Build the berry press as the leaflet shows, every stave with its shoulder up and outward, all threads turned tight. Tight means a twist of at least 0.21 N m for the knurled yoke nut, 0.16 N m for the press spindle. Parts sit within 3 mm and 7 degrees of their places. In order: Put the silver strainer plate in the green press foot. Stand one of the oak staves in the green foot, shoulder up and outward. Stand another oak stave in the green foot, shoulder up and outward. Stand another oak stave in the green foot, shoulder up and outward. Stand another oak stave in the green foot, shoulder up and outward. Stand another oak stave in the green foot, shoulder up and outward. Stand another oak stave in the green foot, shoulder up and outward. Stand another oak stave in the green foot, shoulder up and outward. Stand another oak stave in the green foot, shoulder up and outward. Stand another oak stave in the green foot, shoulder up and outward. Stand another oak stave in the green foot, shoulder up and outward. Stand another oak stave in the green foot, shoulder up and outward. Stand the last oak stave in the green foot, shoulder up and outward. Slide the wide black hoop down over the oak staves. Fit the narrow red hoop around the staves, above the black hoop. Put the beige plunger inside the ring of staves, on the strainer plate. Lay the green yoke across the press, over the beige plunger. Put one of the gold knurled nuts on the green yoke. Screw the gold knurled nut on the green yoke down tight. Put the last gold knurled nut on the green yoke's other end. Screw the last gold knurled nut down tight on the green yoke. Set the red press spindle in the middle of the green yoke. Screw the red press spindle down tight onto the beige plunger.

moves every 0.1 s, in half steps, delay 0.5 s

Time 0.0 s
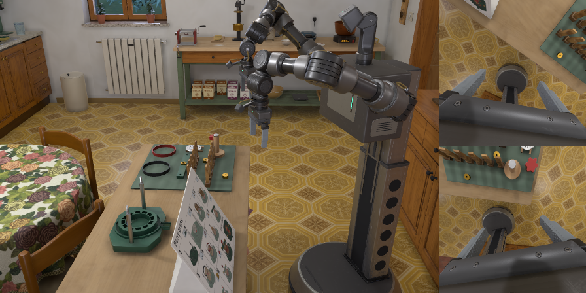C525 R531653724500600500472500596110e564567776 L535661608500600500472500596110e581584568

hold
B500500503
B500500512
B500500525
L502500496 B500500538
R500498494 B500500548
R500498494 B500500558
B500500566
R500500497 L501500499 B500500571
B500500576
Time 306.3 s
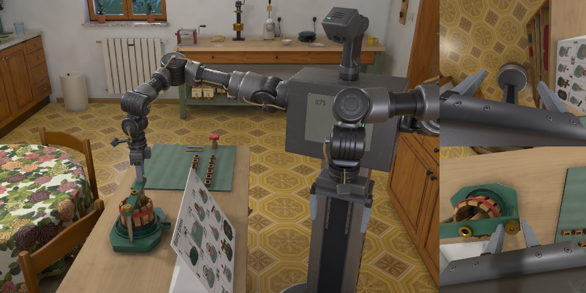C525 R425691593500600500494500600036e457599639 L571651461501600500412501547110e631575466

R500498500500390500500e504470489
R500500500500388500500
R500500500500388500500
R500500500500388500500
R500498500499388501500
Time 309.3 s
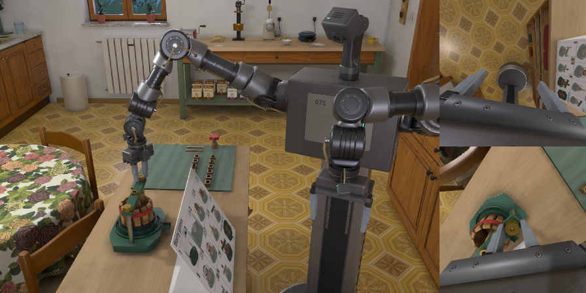C525 R425691592500600500554500584033e463569603 L571651461501600500412501547110e631575466

R501500501
R501500501500508500500e499500496
R501500501500546500500e498502507
R501500501500588500500
R501500501500608500500
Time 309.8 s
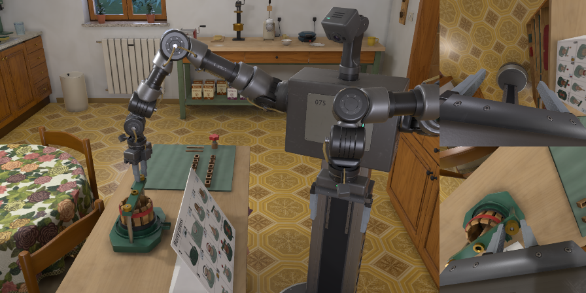C525 R425691592500600500544500590026e463569602 L571651461501600500412501547110e631575466

R501500501500612500500
R501500501500610500500
R501500501500610500500
R501500501500612500500
R501500501500610500500
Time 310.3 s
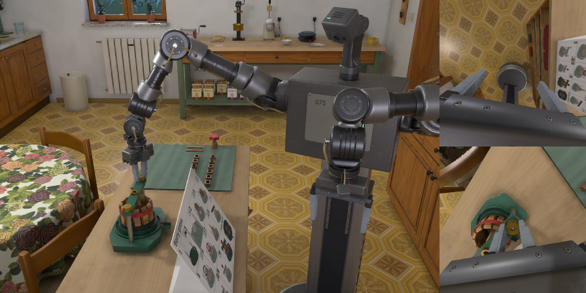C525 R425691592500600500578500563026e463570606 L571651461501600500412501547110e631575466

R501500501500610500500
R501500501500612500500e494516527
R501500501500612500500
R501500501500610500500
R501500501500612500500
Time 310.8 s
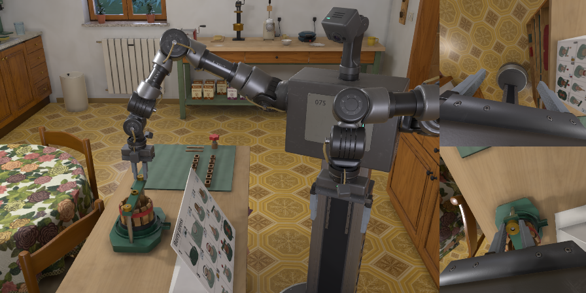C525 R425691592500600500597500476026e461572615 L571651461501600500412501547110e631575466

R501500501500612500500
R501500501500610500500
R501500501500610500500
R501500501500612500500e496524520
R501500501500612500500
